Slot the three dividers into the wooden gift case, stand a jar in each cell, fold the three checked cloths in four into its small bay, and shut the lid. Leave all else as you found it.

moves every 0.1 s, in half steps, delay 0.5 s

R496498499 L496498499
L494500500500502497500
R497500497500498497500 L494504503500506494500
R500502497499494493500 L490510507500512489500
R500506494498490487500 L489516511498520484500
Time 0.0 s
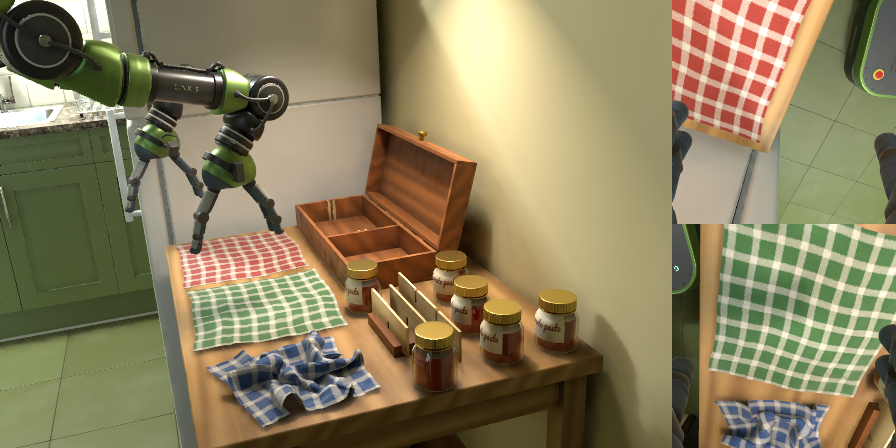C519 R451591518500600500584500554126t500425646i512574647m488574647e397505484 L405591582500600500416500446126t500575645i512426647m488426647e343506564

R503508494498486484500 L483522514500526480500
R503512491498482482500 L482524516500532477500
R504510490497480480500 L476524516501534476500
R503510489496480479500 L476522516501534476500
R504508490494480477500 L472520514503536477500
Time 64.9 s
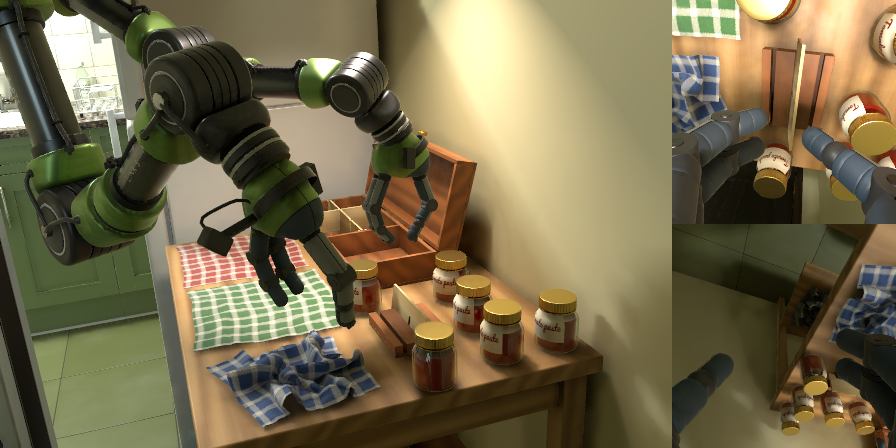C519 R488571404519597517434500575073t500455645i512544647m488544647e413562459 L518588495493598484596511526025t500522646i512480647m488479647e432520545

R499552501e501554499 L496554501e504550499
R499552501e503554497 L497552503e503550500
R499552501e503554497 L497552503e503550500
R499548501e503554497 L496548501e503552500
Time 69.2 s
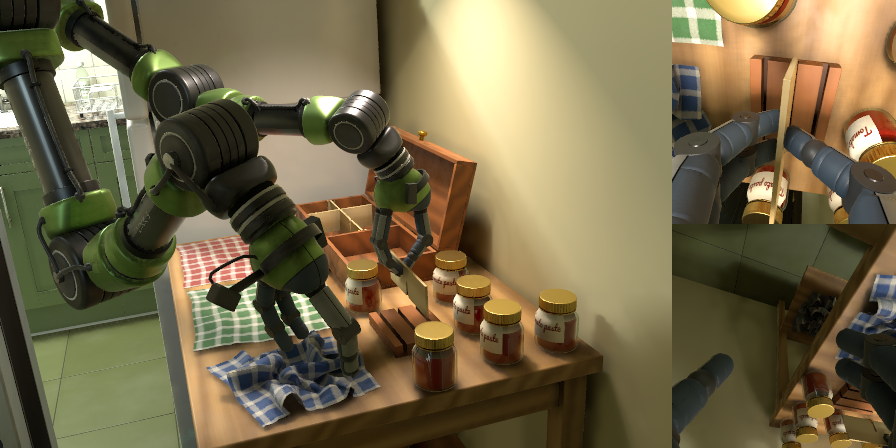C519 R489582404519597517434500575073t500455645i512544647m488544647e414576458 L518599495493598484596511526000t500507645i512492647m488492646e431535545

hold
hold
hold
hold
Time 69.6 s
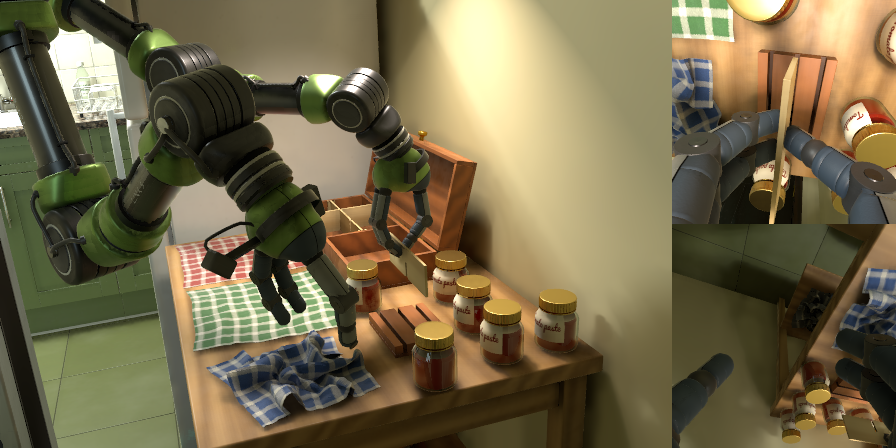C519 R489574404519597517434500575073t500455645i512544647m488544647e414568458 L518592495493598484596511526000t500507645i512492647m488492646e431526545

L494496509500498500500
L490496516500494500500
L486498528500488500500
L482498541499482499500
L479500555499474499500
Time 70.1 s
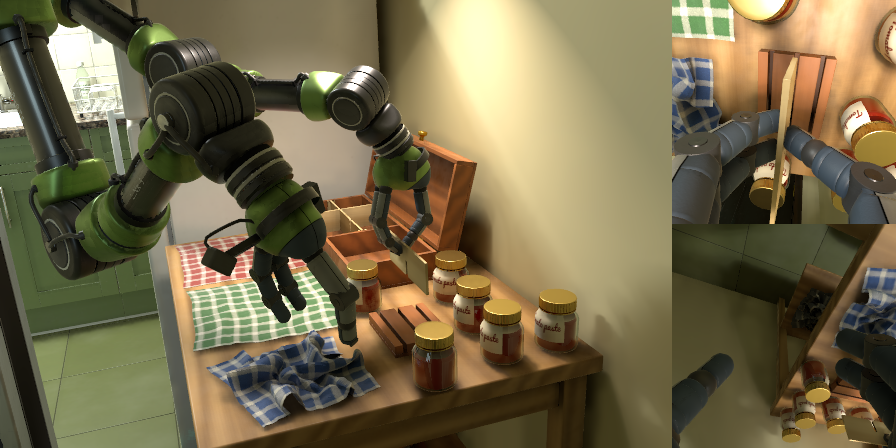C519 R489574404519597517434500575073t500455645i512544647m488544647e413566458 L518591495493598484596511526000t500507645i512492647m488492646e432524545

L475500568500468500500
L473500577500462500500
L470500582500460500500
L468500584500460500500
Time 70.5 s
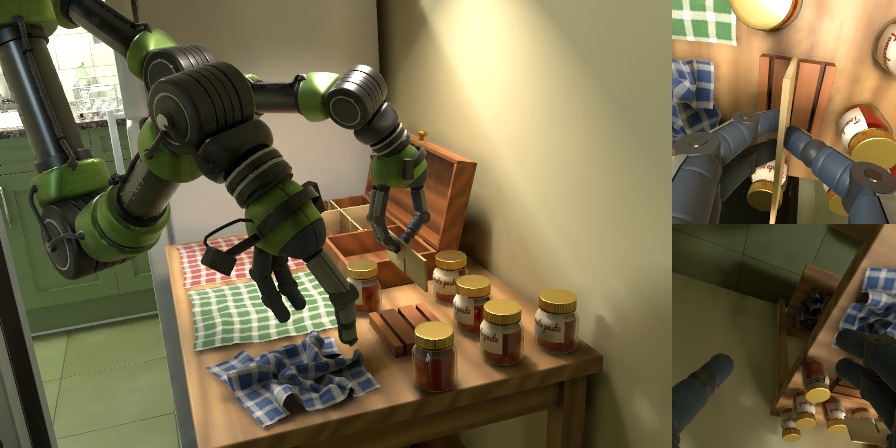C519 R489574404519597517434500575073t500455645i512544647m488544647e413566458 L517591499494598483594511531000t500507645i512492647m488492646e429529547

L468500584500460500500
L470500585500460500500
L468500584500458500500
L470500585500458500500
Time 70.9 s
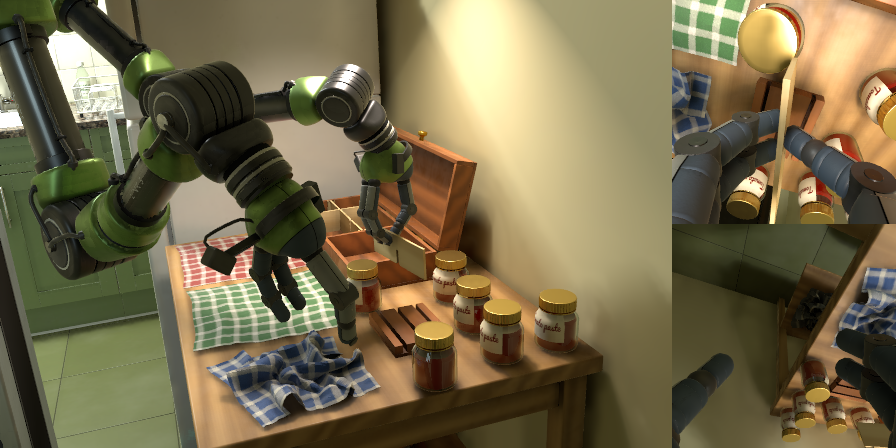C519 R489574404519597517434500575073t500455645i512544647m488544647e413566458 L514591508498598482588510547000t500507645i512492647m488492646e425537552

L468500584500458500500
L470500585500460500500
L470500585500460500500
L470500585500460500500
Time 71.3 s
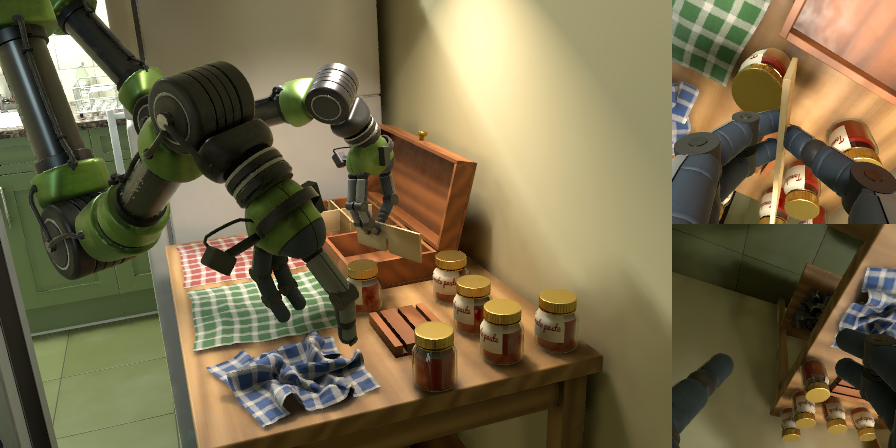C519 R489574404519597517434500575073t500455645i512544647m488544647e413566458 L510592522502598482575510565000t500507645i512492647m488492646e419546559

L468500584500460500500t500474484
L468502584500460500500
L468502584501458501500
L468502584500458500500
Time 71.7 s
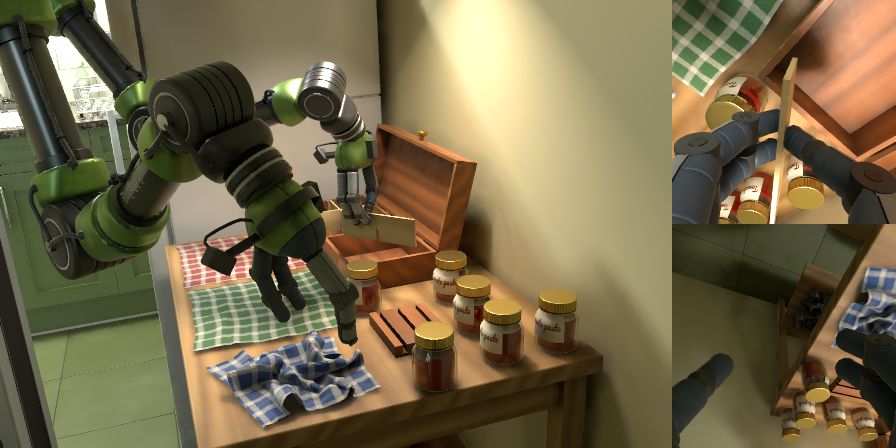C519 R489574404519597517434500575073t500455645i512544647m488544647e413566458 L505592536507598483557511581000t500507645i512492647m488492646e414552565

L471500584500458500500
L470500585500460500500
L471500584500460500500
L470502582500460500500
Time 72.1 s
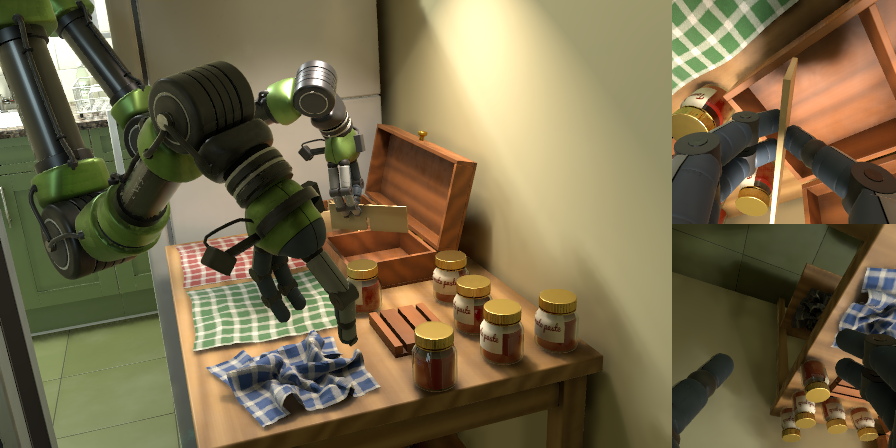C519 R489574404519597517434500575073t500455645i512544647m488544647e413566458 L501592549511598484538511592000t500507645i512492647m488492646e410557570

L473504580500462500500
L478504577499464501500
L482506572499468501500
L489510568499472501500
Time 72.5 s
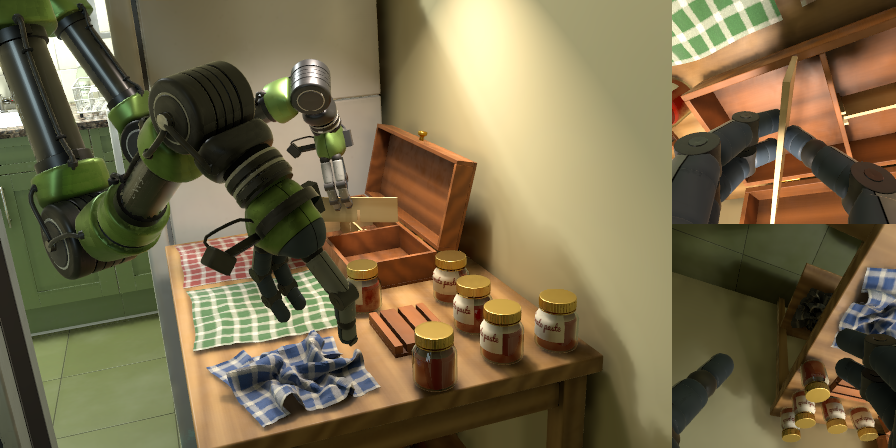C519 R489574404519597517434500575073t500455645i512544647m488544647e413566458 L496593563514598487515511598000t500507645i512492647m488492646e406560575

L494514564499474501500
L499516558499478501500
L501516551499482501500
L501518542499486501500
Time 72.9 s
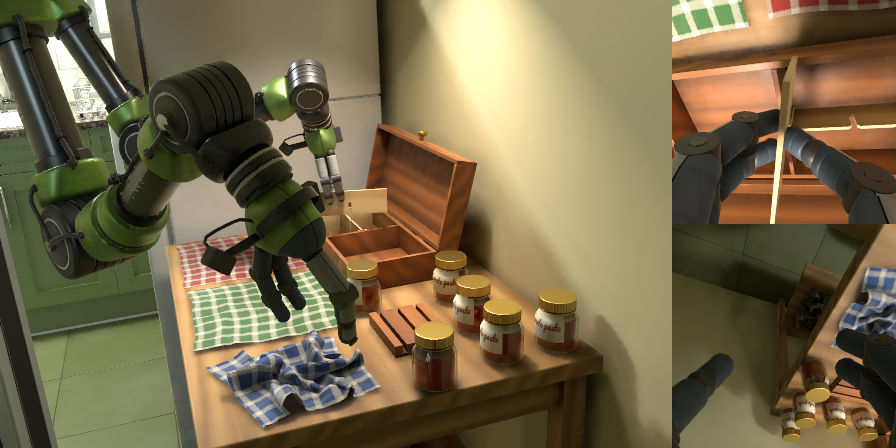C519 R489574404519597517434500575073t500455645i512544647m488544647e413566458 L492593576517598490493512599000t500507645i512492647m488492646e403562580

L500518534499488501500
L499518524
L500514514t500474485i500526486m500524486
L499512507500498500500
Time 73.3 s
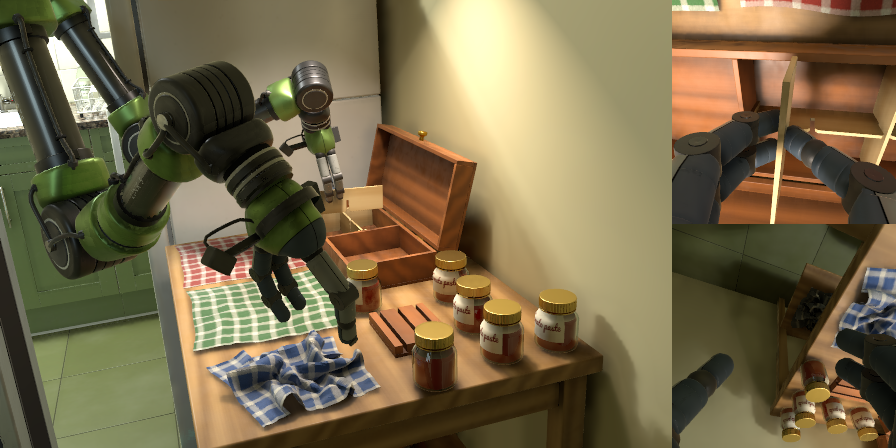C519 R489574404519597517434500575073t500455645i512544647m488544647e413566458 L492596586517598491479512597000t500507645i512492647m488492646e403562583

L499508504
hold
R497498503
hold
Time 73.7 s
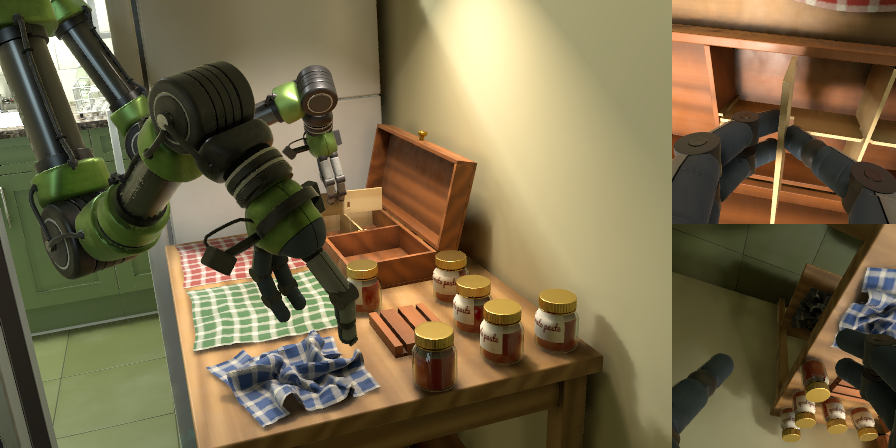C519 R489574404519597517434500575073t500455645i512544647m488544647e413566458 L492599592517598491473513595000t500507645i512492647m488492646e404562585

hold
hold
hold
L499500501
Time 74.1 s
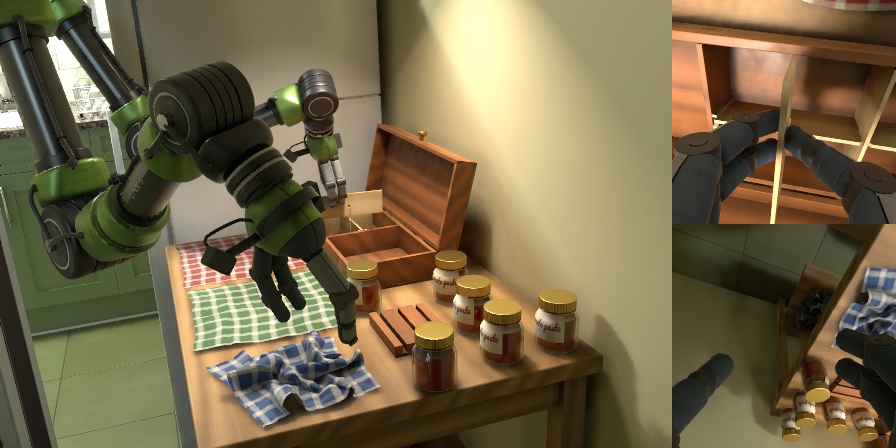C519 R489574404519597517434500575073t500455645i512544647m488544647e413566458 L492601592517598492472513595000t500507645i512492647m488492646e404562586

L500500500
L500500500499500499500
hold
hold
L496498501
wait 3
L497500500501500499500
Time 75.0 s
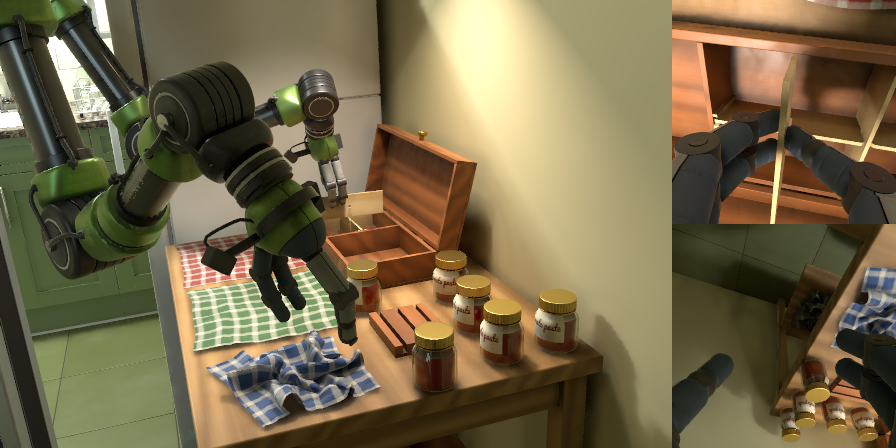C519 R489574404519597517434500575073t500455645i512544647m488544647e413566458 L493601592517598491472513595000t500507645i512492647m488492646e404562586

L497502500503500497500
L497504500503500494500
L496506501
L496508501
L497510503501500499500
L499512501
L499514501
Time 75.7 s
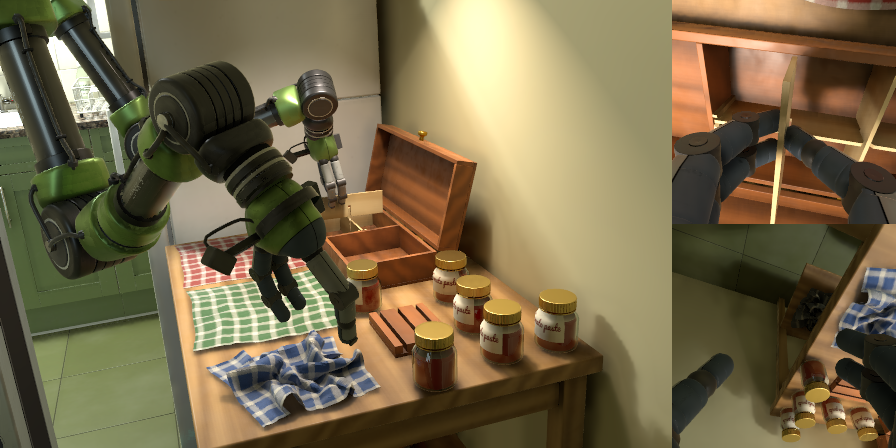C519 R489574404519597517434500575073t500455645i512544647m488544647e413566458 L493601592518598492472513595000t500507645i512492647m488492646e403562585

L497514500
L497514500
L496516501
L496518501
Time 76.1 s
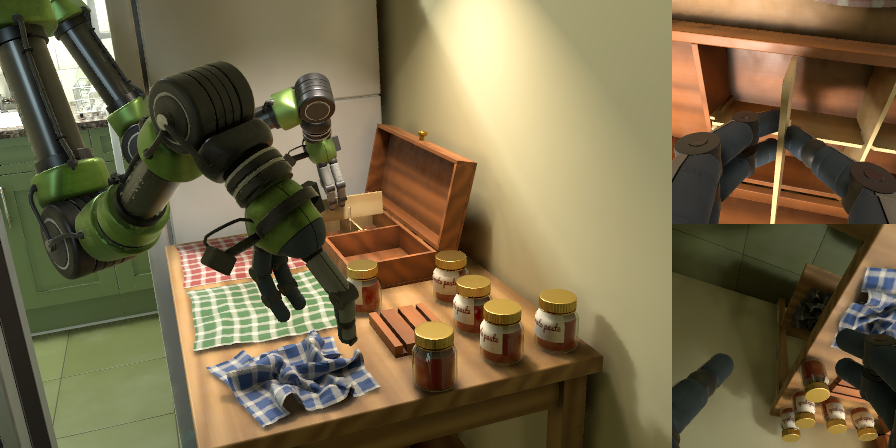C519 R489574404519597517434500575073t500455645i512544647m488544647e413566458 L492602592519598493473513595000t500507645i512492647m488492646e402563585

L496518501
hold
Lt500475486m500525485
hold
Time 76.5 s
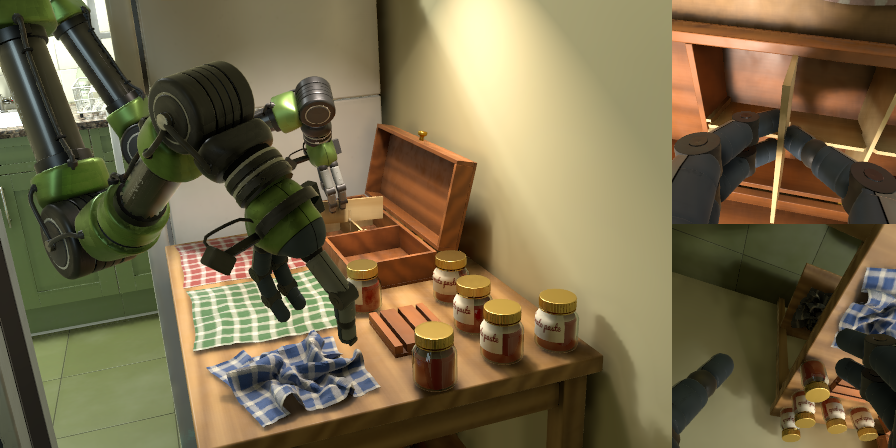C519 R489574404519597517434500575073t500455645i512544647m488544647e413566458 L493604592520598493473512595000t500507645i512493647m488492646e402563585

hold
L493508501
L494506500500498500500
L496502501
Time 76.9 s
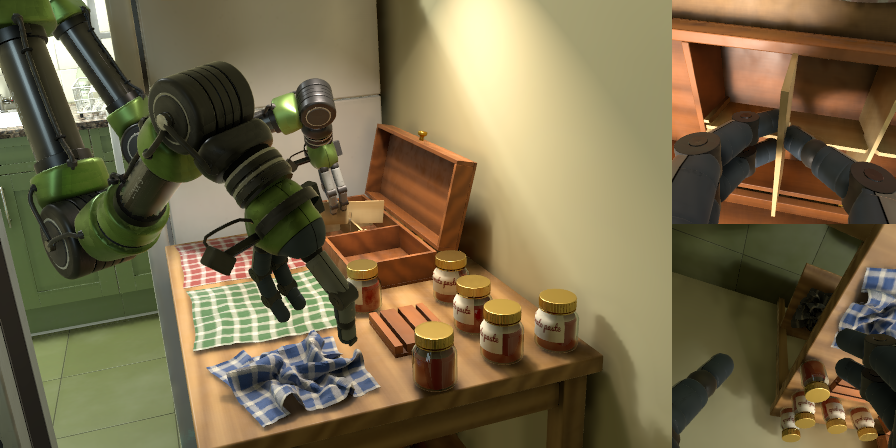C519 R489574404519597517434500575073t500455645i512544647m488544647e413566458 L493605592520598493473512595000t500506645i512492647m488492646e402563585

L496498501
L496496501501498496500
L496494501501498493500
L496494501503500489500
L497494500503500489500
L497496500503500489500
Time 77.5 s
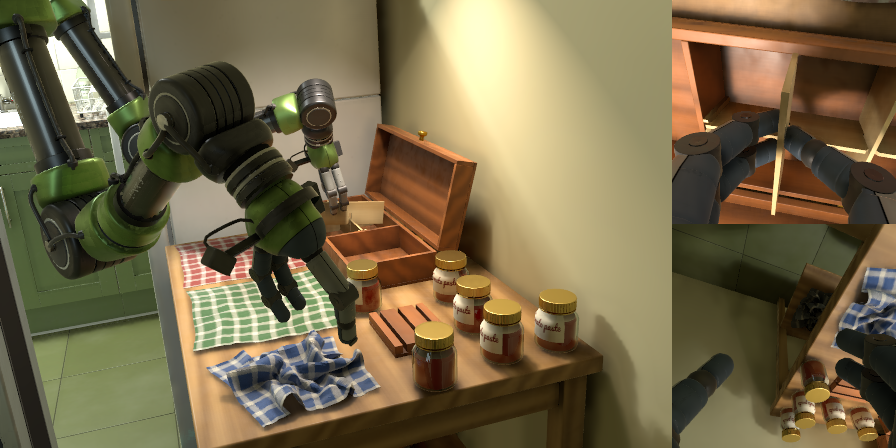C519 R489574404519597517434500575073t500455645i512544647m488544647e413566458 L493605592520598493472512595000t500506645i512493647m488492646e402563585

L497498500504500490500
L496502501503500491500
L496506501503500491500
L496510501503500491500
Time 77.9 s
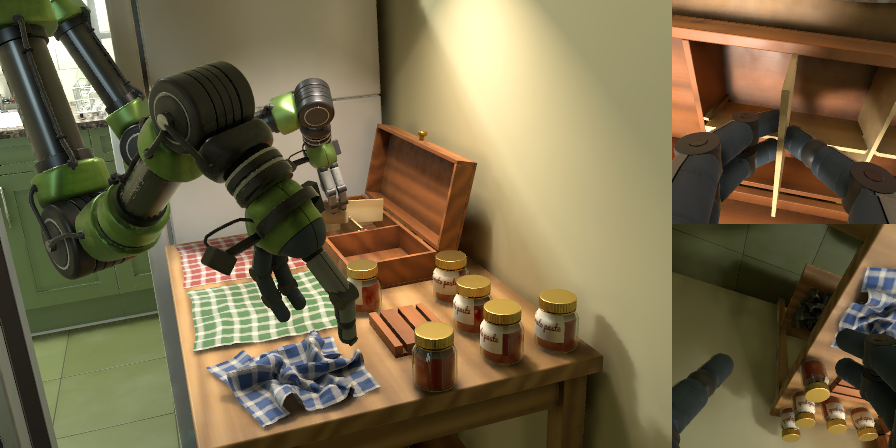C519 R489574404519597517434500575073t500455645i512544647m488544647e413566458 L493604592522597494472512595000t500507645i512493647m488492646e401564585

L496512501503500491500
L497514500
L499514501
L499516501
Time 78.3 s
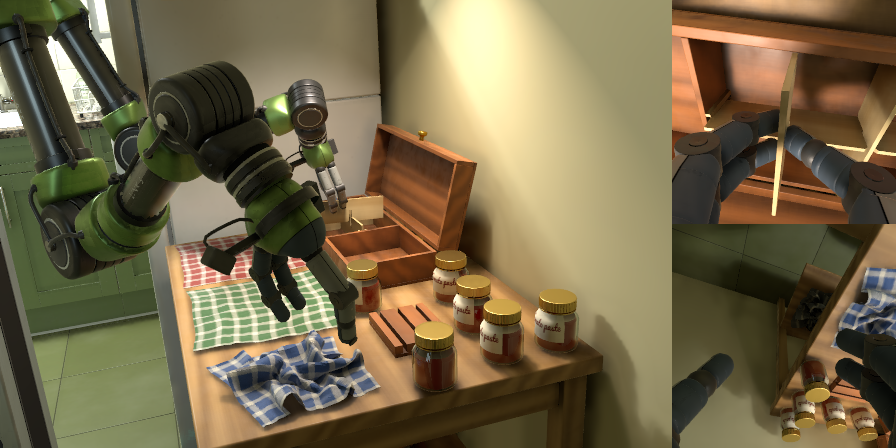C519 R489574404519597517434500575073t500455645i512544647m488544647e413566458 L493604592527596496472512595000t500507645i512493647m488492646e398565585

L499516501
L499518501
L499520501
L496520501
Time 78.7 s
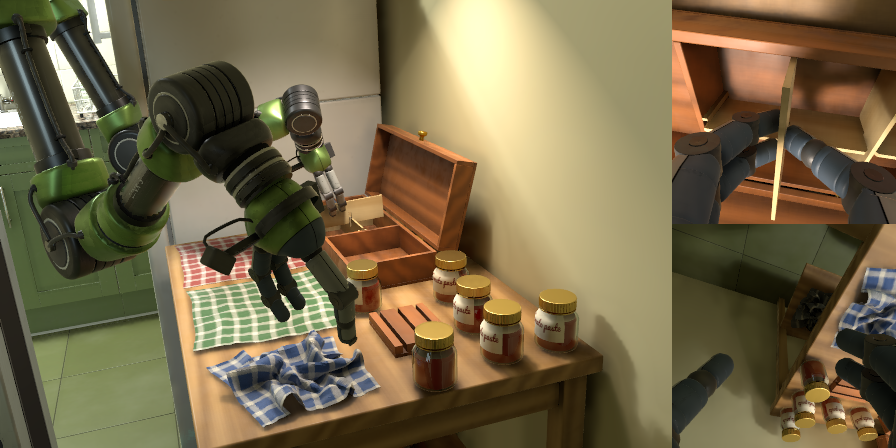C519 R489574404519597517434500575073t500455645i512544647m488544647e413566458 L492605592531595497473512596000t500507645i512492647m488492646e395566585

L497518503
hold
R499498501
hold
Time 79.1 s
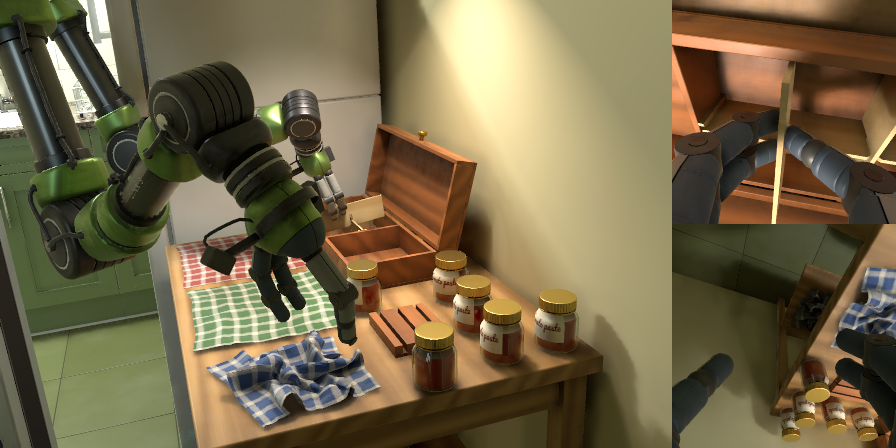C519 R489574404519597517434500575073t500455645i512544647m488544647e413566458 L492608592532595497473512596000t500507645i512492647m488492646e394566585

Lt500476486i500527484
hold
hold
L499502501
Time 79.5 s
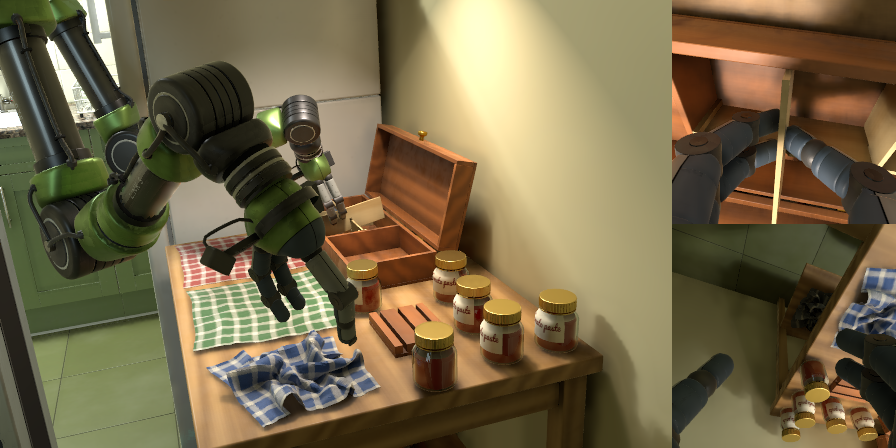C519 R489574404519597517434500575073t500455645i512544647m488544647e413566458 L492610592532595497473512596000t500507645i512492647m488492645e394566585

L497500500503502503500
L496498501
L496496501503504506500
L496494501500504508500
L497492500499502513500
L499490501497500514500
L499490501496500516500
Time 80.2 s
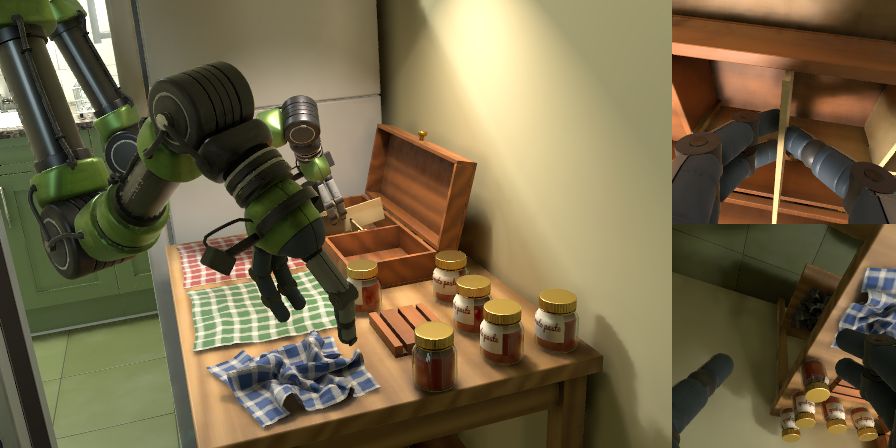C519 R489574404519597517434500575073t500455645i512544647m488544647e413566458 L492610592532595498474511596000t500507645i512492647m488492645e394566585

L500490503495500514500
L500492503495500514500
L501494501496500513500
L501494501497500511500
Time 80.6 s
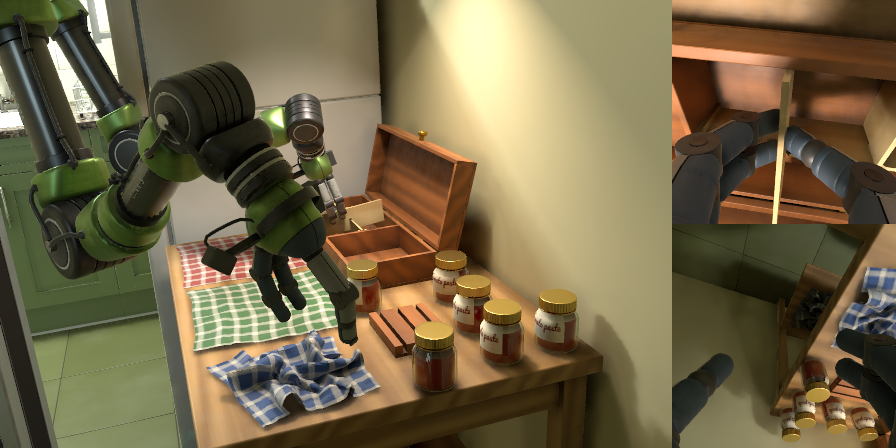C519 R489574404519597517434500575073t500455645i512544647m488544647e413566458 L492609592528596498475510596000t500507645i512492647m488492645e395566585

hold
L499496501499500504500
hold
hold
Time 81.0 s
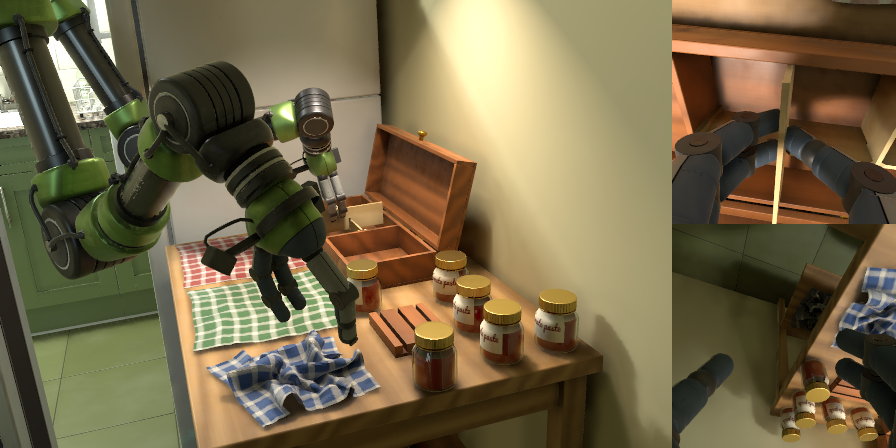C519 R489574404519597517434500575073t500455645i512544647m488544647e413566458 L492608592520598495474510596000t500507645i512492647m488492645e400564585

L496500501500500497500
L496502501
L496504501500500494500
L497506500500500494500
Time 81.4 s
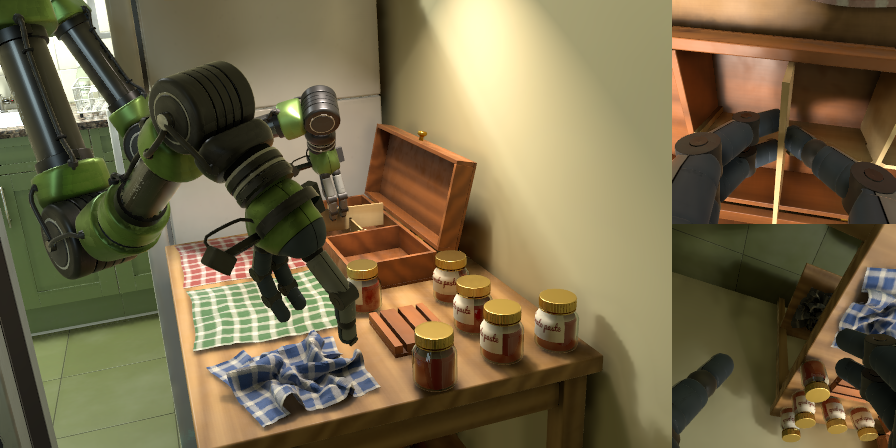C519 R489574404519597517434500575073t500455645i512544647m488544647e413566458 L493608592516599494473510596000t500507645i512492647m488492645e403562585

L497510500
L497510500
L499514501
L499514501
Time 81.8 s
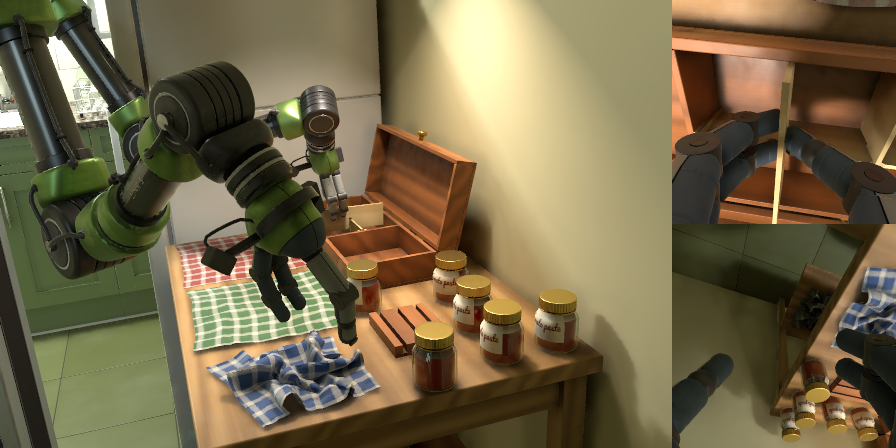C519 R489574404519597517434500575073t500455645i512544647m488544647e413566458 L493608592517598494473510596000t500507645i512492647m488492645e403563585

L499516501
L499514501t500476487i500528483m500524486
L497512500
L497510500
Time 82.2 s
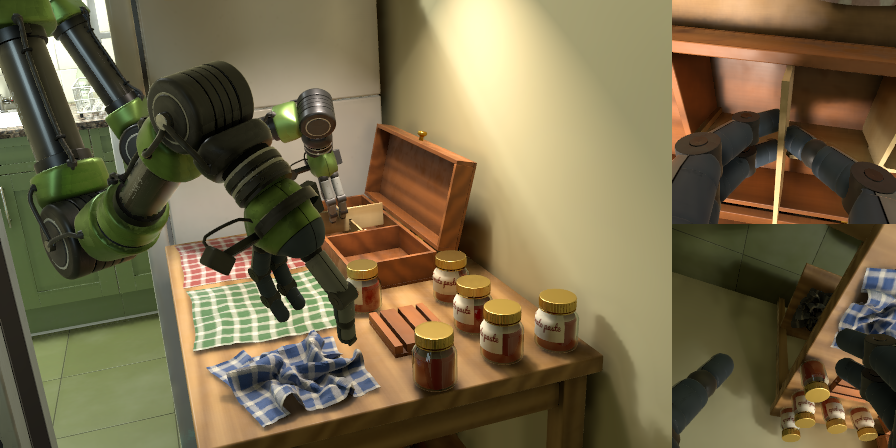C519 R488574404519597517434500575073t500455645i512544647m488544647e413566458 L492609592519598494474511596000t500507645i512492647m488492645e401563585

L497508500
hold
hold
hold
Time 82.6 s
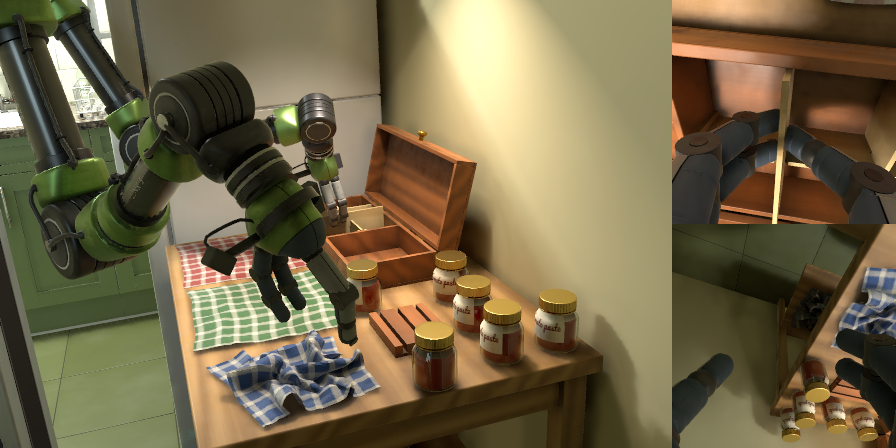C519 R489574404519597517434500575073t500455645i512544647m488544647e413566458 L493611592519598495474511596000t500507645i512492647m488492645e401563585

L497502500
L497504500500500503500
L497506500499500504500
L499508501
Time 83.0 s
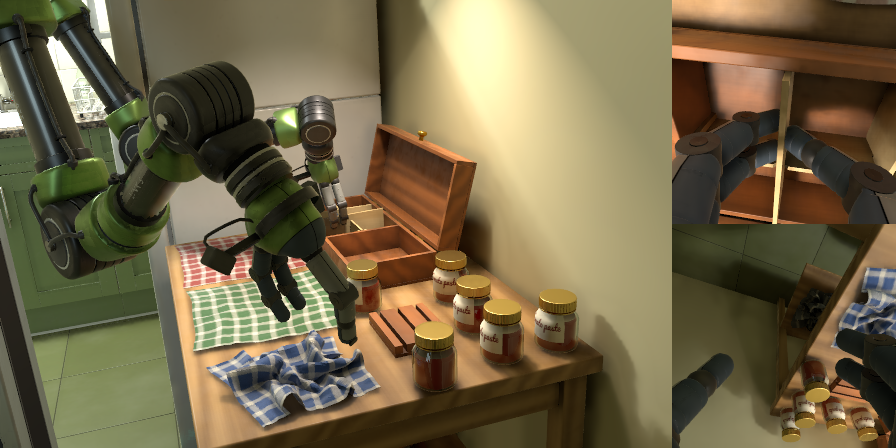C519 R489574404519597517434500575073t500455645i512544647m488544647e413566458 L493612592519598495474511596000t500507645i512492647m488492645e401564585

L499510501499502504500
L499512501
L497512500
L497512500499500501500
L497510500
L497508500
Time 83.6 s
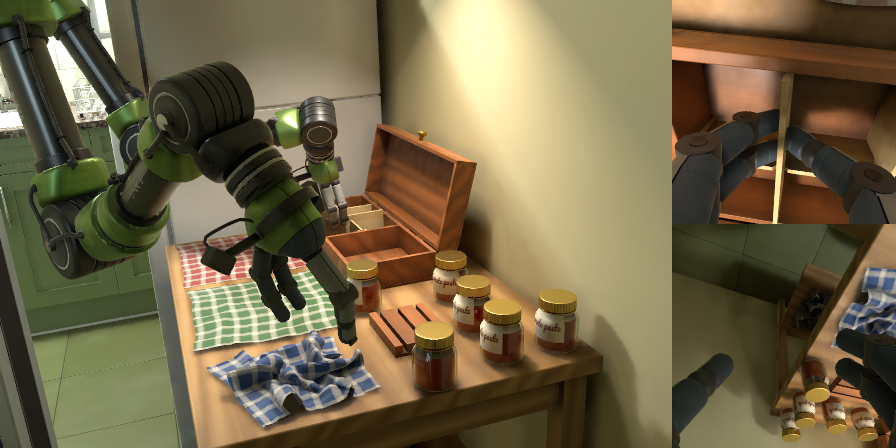C519 R489574404519597517434500575073t500455645i512544647m488544647e413566458 L493613592518598494473510596000t500507645i512492647m488492645e401563585

L497506500
hold
hold
L497502500
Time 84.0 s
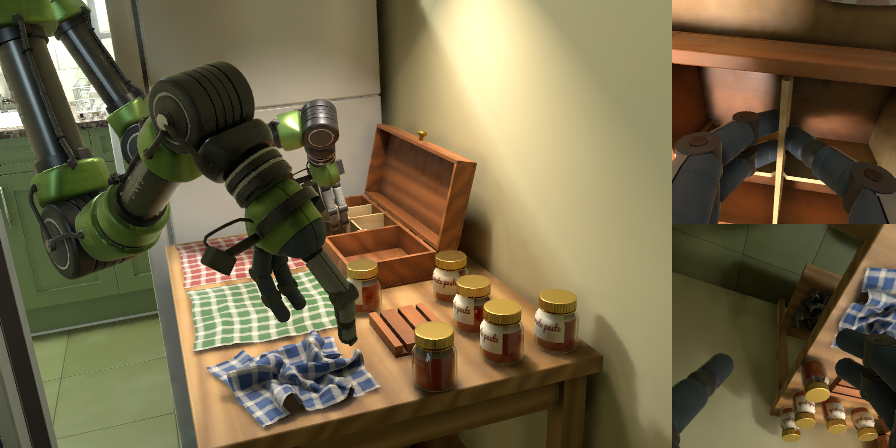C519 R489574404519597517434500575073t500455645i512544647m488544647e413566458 L493615592517598494474510596000t500507645i512492647m488492645e402563585

L497500500t500482491i500522488m500518491
Lt500494497i500508496m500506497
Lt500501500i500499500m500499500
Lt500502500i500498500m500498500
Lt500503500i500497500m500497500
Lt500503500i500496500m500496500
Lt500507500i500493499m500493500
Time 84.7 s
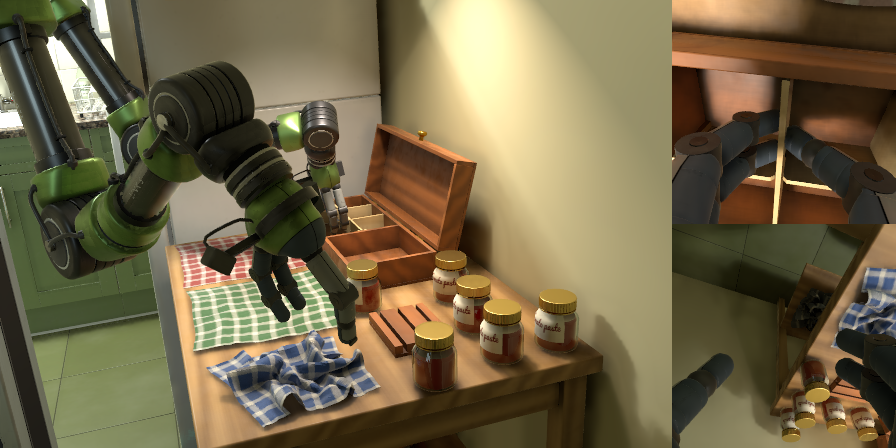C519 R489574404519597517434500575073t500455645i512544647m488544647e413566458 L493615592517598494474510596000t500507645i512492647m488492645e402563585

Lm500495501
Li500497499m500497501
hold
L497496503
L497488503
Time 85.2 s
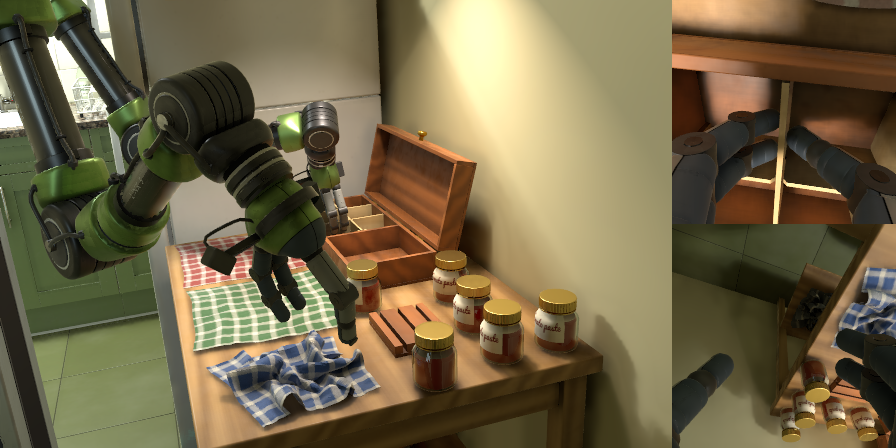C519 R489574404519597517434500575073t500455645i512544647m488544647e413566458 L492616592516598494474510596005t500511645i512489648m488489646e402563585

L497476503
L499464501
L499454501
L499454501
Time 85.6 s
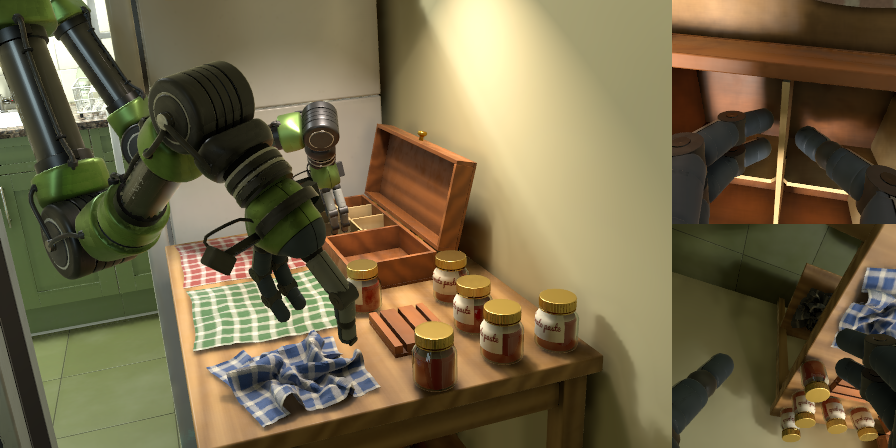C519 R489574404519597517434500575073t500455645i512544647m488544647e413566458 L492616592516598494474510596016t500517645i512484646m488484647e402563585

L497460500
L497474500
hold
hold
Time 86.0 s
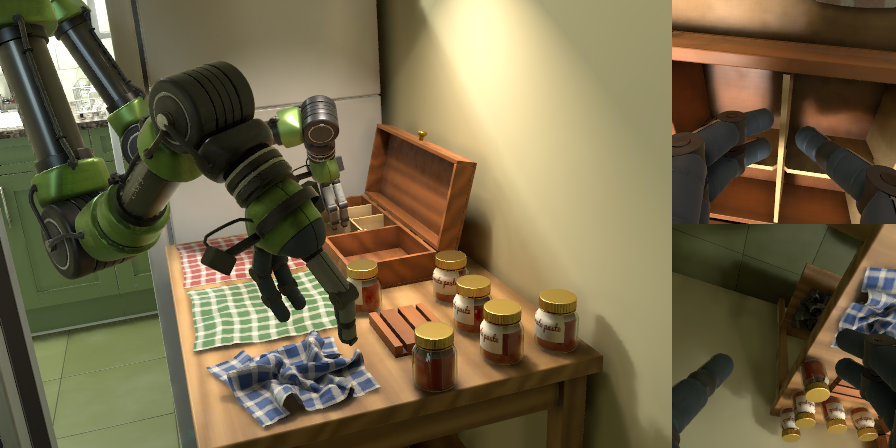C519 R489574404519597517434500575073t500455645i512544647m488544647e413566458 L492612592516598494474510596016t500517645i512484646m488484647e402563585

L497498503
hold
hold
hold
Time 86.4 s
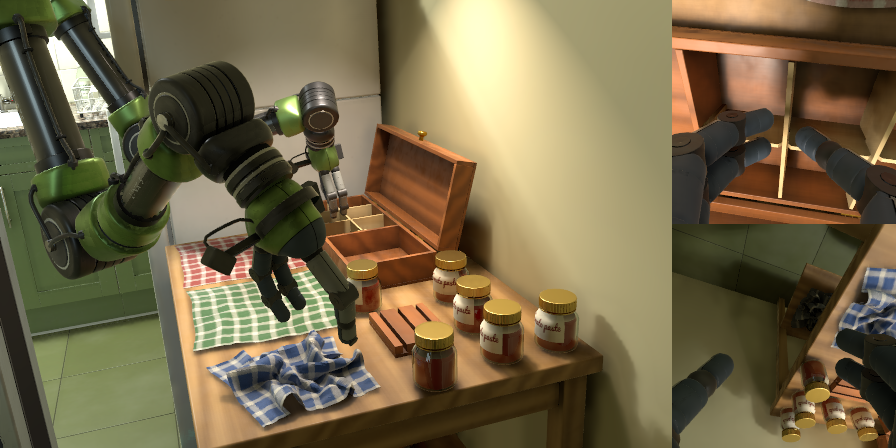C519 R489574404519597517434500575073t500455645i512544647m488544647e413566458 L493606592516598494474511596016t500517645i512484646m488484647e403563585

R499498510 L496498501501502499500t500501500i500499500m500499500
R500500523499498501500i500499500m500499500 L492496503503506500500t500503500i500497500m500498500
R503504545499496501500 L484492504506514500500t500502500
R505508566497494503500 L477490506507520501500t500503500i500497500m500497500
R507510588494492503500 L472488506508528500500
R510510602494492503500t500501500 L468486507510532501500t500503500i500498500m500497500
R511514612493490504500 L463486509511536500500
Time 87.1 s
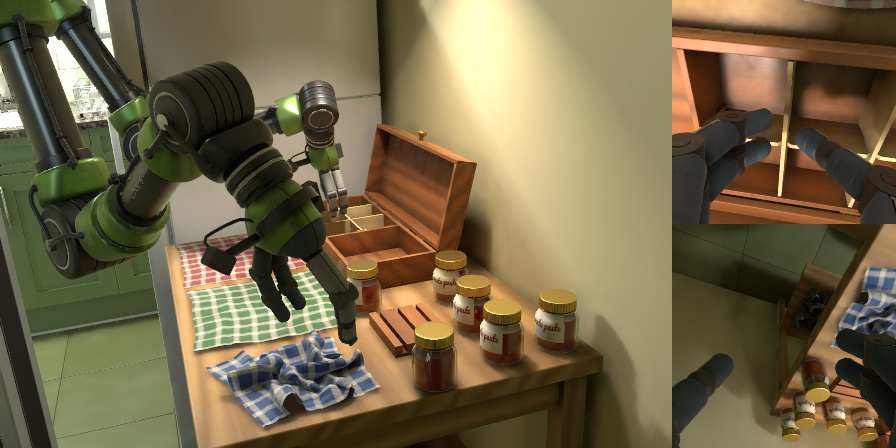C519 R489574404519597517434500575073t500455645i512544647m488544647e413566458 L492606592516598494474510596016t500517645i512484646m488484647e403563585

R513514616494490506500 L461484509513536501500t500502500i500497500m500498500
R513514616494490506500 L461484509513536501500i500498500m500498500
R513514616496490504500t500501500i500499500m500499500 L461484509513538501500t500502500i500497500m500497500
R513514616496490504500 L462484508513538501500m500498500
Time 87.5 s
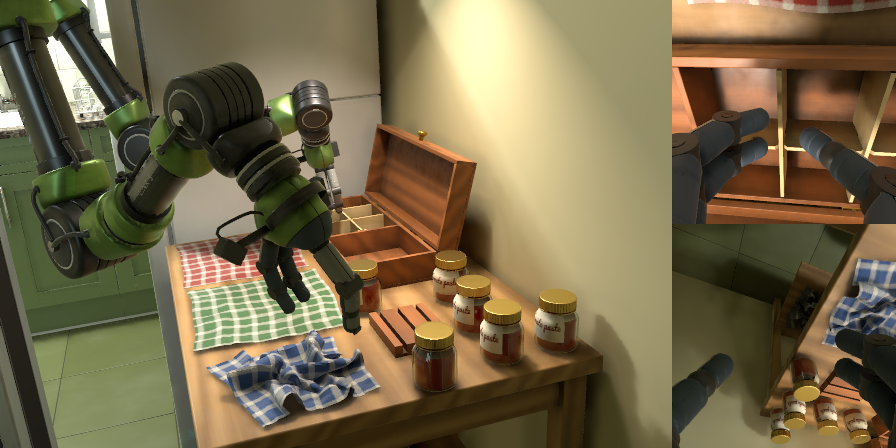C519 R490575413518597516432500573072t500455645i512544647m488544647e412568463 L490604593516599496483507598022t500520645i512481646m488481647e399564585

R513514616494490503500 L462484508513538501500t500503500i500498500m500498500
R511514617493490504500 L461484509513536501500t500502500
R510514616493490504500i500499500m500499500 L461484509513536501500t500504500i500496500m500496500
R513514616496488504500 L456484510514536500500
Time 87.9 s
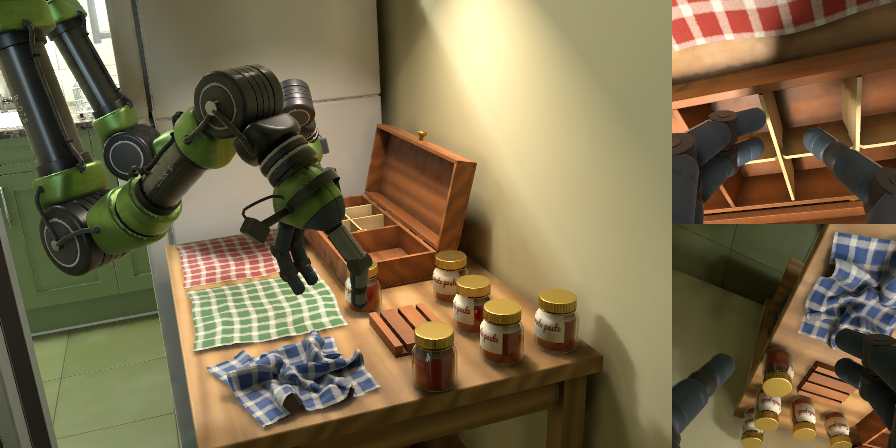C519 R492578431514598513428501569071t500456645i512544647m488544647e408570471 L484602594515599499504500600027t500523645i512479647m488479647e391567585

R513514616496488504500 L451486510514536500500t500503500i500496500m500496500
R513516616496490504500 L439488513516536498500t500504500i500496500m500496500
R513514616496490504500t500501500 L429488515516536496500t500504500i500496500m500496500
R511514614496490504500 L417488517517534494500t500505500i500495500m500495500
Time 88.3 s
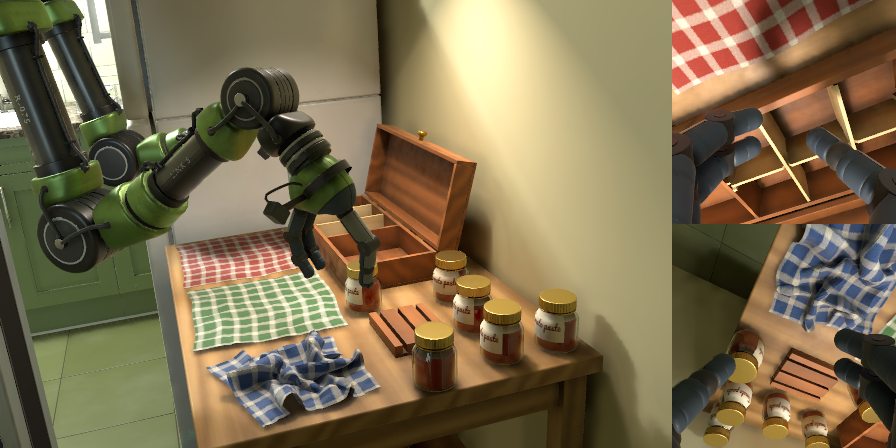C519 R495581450511599510424502565070t500456645i512543647m488543647e405571477 L478600595514599503525493597032t500525645i512476647m488476647e383570586

R511514614496490504500 L407490518518534493500
R510514616494490506500 L401490518520534491500t500505500i500495500m500495500
R513516616494490506500t500501500 L398490518520534491500
R513514616496490504500i500499500m500499500 L398490518520532491500t500505500i500495500m500495500
